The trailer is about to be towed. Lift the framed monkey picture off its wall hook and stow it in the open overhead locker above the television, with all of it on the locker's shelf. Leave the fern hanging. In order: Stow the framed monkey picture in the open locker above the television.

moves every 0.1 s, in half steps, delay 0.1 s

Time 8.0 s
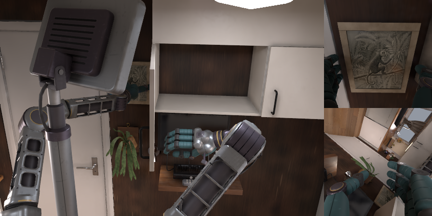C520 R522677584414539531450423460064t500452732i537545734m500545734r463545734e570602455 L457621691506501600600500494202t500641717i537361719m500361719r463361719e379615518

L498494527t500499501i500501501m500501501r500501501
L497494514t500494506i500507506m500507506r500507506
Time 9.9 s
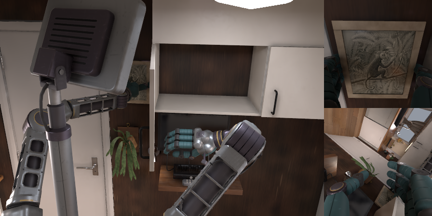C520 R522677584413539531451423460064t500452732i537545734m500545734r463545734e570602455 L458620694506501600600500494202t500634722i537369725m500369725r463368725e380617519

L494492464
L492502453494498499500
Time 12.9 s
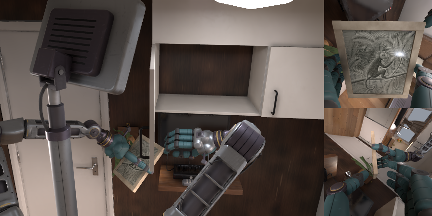C520 R522677584414539531450423460064t500452732i537545734m500545734r463545734e570602455 L474707603560571537557495418202t500634722i537369725m500369725r463369725e333625505

hold
hold
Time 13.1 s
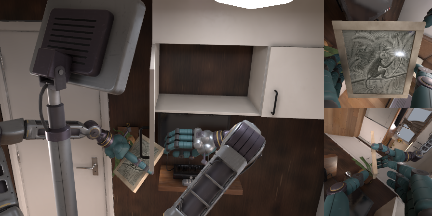C520 R522677583413539531451423459064t500452732i537545734m500545734r463545734e570602455 L474707603560571537556495418202t500634722i537369725m500369725r463369725e333625505

L497496499
hold
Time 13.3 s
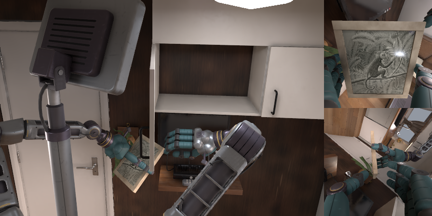C520 R522677584413539531451423460064t500452732i537545734m500545734r463545734e570602455 L474707603560571537557495418202t500634722i537369725m500369725r463369725e333625505

L499496498
hold
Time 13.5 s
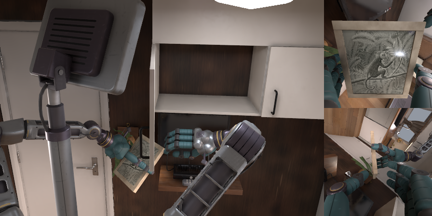C520 R522677584413539531451423460064t500452732i537545734m500545734r463545734e570602455 L474707603560571537557495418202t500634722i537369725m500369725r463369725e333625505

hold
L496494498
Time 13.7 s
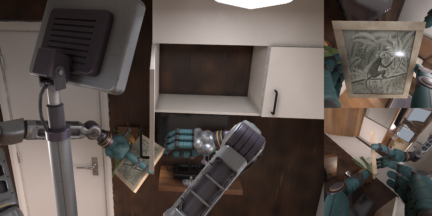C520 R522677584413539531451423459064t500452732i537545734m500545734r463545734e570602455 L474708603560571537557495418202t500634722i537369725m500369725r463369725e333625505

hold
R493498497t500504500i500496500m500496500r500496500
R485504502501498502500t500509500i500491500m500491500r500491500
R471514511t500501500i500499500m500499500r500499500
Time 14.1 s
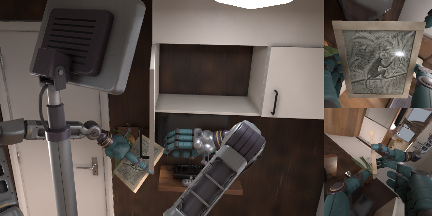C520 R521678584413539531451423459057t500456732i537541734m500541734r463541734e570603456 L474707603560571537557495418202t500634722i537369725m500369725r463369725e333626505

R454528522502498503500t500507499i500497500m500497500r500497500
R440536528500498504500t500503500i500497500m500497500r500497500
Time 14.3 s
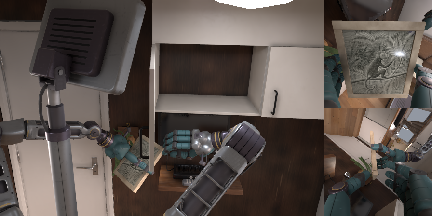C520 R517681586412538530452423458055t500457732i537540734m500540734r463540734e571605458 L474707603560571537557495418202t500634722i537369725m500369725r463369725e333625505

R432540531500498504500t500504500i500495500m500495500r500495500
R434540530500498504500t500504500i500495500m500495500r500495500 L496494498500502500500
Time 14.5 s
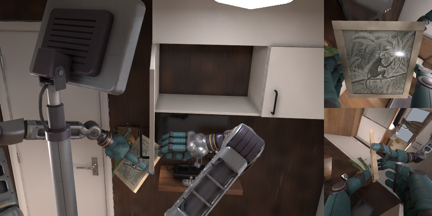C520 R511685590411536528455422458048t500460731i537537734m500537734r463537734e572608463 L474708604560571537557495418202t500634722i537369725m500369725r463369725e333625505

R440536526503498505500t500505499i500498499m500498499r500498499
R450530522503496508500t500500501i500500501m500500501r500500501 L498494497
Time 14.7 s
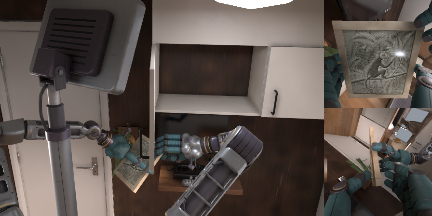C520 R504690593410534527457421457044t500463731i537535734m500535734r463535734e573612467 L474707604560571536556495417202t500634722i537369725m500369725r463369725e333626505

R460522516503496508500t500504500i500496500m500496500r500496500
R469516510501496509500
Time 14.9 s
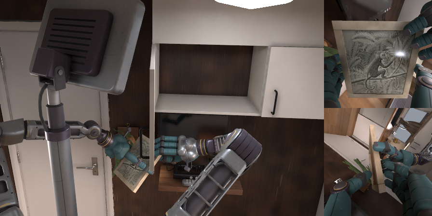C520 R501692595409531526460420456044t500463732i537535735m500535735r463535735e574614470 L474707603560571536556495417202t500634722i537369725m500369725r463369725e333626505

R475512509502496511500t500505500i500495500m500495500r500495500
R474512507501494513500t500504500i500495500m500495500r500495500 Lt500483507m500511505r500511505
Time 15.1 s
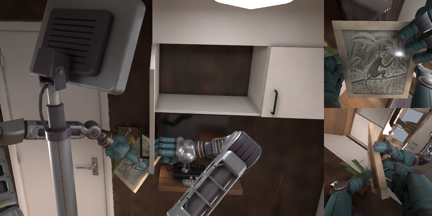C520 R497694597407527524465418454037t500466731i537531734m500531734r463531734e575620475 L474707603560571537556495417202t500634722i537369725m500369725r463369725e333626505

R474512507501494513500t500504500i500495500m500495500r500495500
R478510507502494511500t500504500i500495500m500495500r500495500
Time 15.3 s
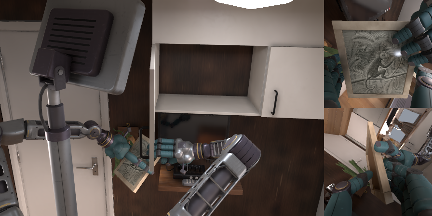C520 R494696598405523521470417453031t500468731i537528735m500528735r463528735e577625478 L474707603560571537556495417202t500634722i537369725m500369725r463369725e333626505

R488502503501498506500t500504500i500495500m500495500r500495500
Rt500504500i500495500m500495500r500495500
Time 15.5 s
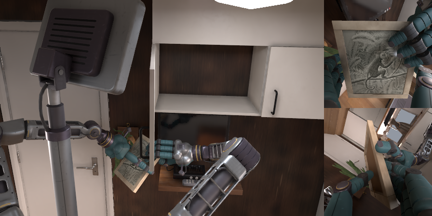C520 R493697599404520520473416452026t500471731i537525735m500525735r463525735e577628480 L475708604560571536556495417202t500634722i537369725m500369725r463369725e333626505

Rt500504500i500495500m500495500r500495500
R497494495500500500500t500504500i500495500m500495500r500495500
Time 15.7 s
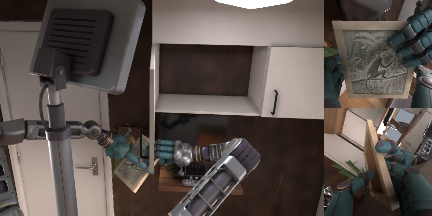C520 R493696598404520520473416452021t500473731i537522735m500522735r463522735e577628480 L475707603560571536556495417202t500634722i537369725m500369725r463369725e333626505

Rt500504500i500495500m500495500r500495500
Rt500504500i500495500m500495500r500495500
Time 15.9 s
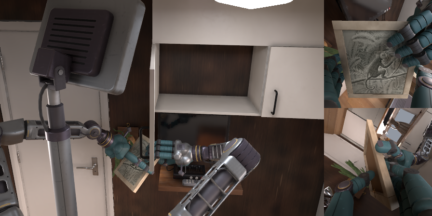C520 R493696598404520520473416452017t500475731i537520735m500520735r463520735e577628480 L474707603560571536556495417202t500634722i537369725m500369725r463369725e333626505

Rt500504500i500495500m500495500r500495500
Rt500504500i500495500m500495500r500495500
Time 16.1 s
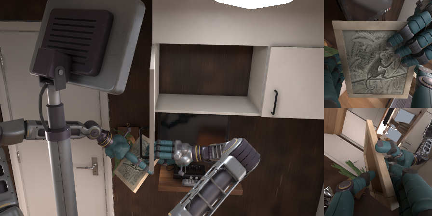C520 R493696598404520520473416453012t500477731i537517735m500517735r463517735e577628480 L474708604560571536556495417202t500634722i537369725m500369725r463369725e333626505

Rt500504500i500495500m500495500r500495500
Rt500504500i500495500m500495500r500495500
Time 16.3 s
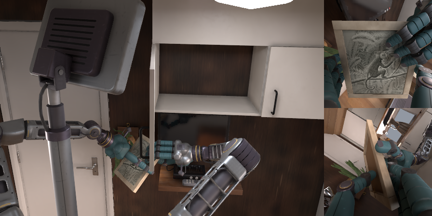C520 R493696598404519520473416452007t500479731i537514735m500514735r463514735e577628480 L474708603560571536556495417202t500634722i537369725m500369725r463369725e333626505

Rt500504501i500495500m500495500r500495500
Rt500501499i500498499m500499499r500499499
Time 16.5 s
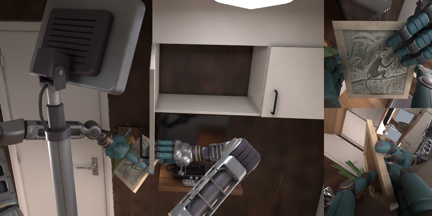C520 R493696598404520520473416453003t500481732i537512735m500512735r463512735e577628480 L474708604560571536556495417202t500634722i537369725m500369725r463369725e333626505

Rt500508497i500496498m500496498r500496498
Rt500515493i500492496m500492496r500493496
Rt500518492i500490496m500490496r500491496
Ri500490496r500491496
Ri500489496m500490496r500490497
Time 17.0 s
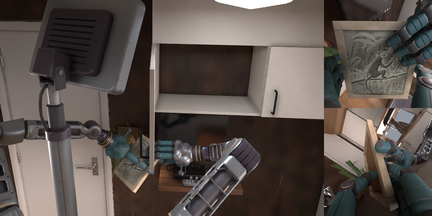C520 R493696598404520520473416453000t500483731i537511735m500511734r463510734e577628480 L474708604560571537556495417202t500634722i537369725m500369725r463369725e333626505

hold
Ri500490496 Lt500489505i500506503m500507503r500507503
Lt500498502i500501501m500502501r500502501
Lt500501499i500499499m500499499r500499499
Lt500501499i500498499m500498499r500498499
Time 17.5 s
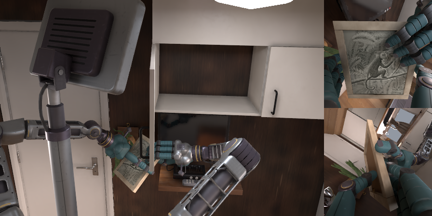C520 R493696598404520520473416453000t500483731i537511735m500511734r463510735e577628480 L474708604560571537556495417202t500636721i537369725m500369725r463369725e334626505

Lt500501498i500498498m500498498r500498498
R498494497 Lt500502497i500497497m500497497r500497497
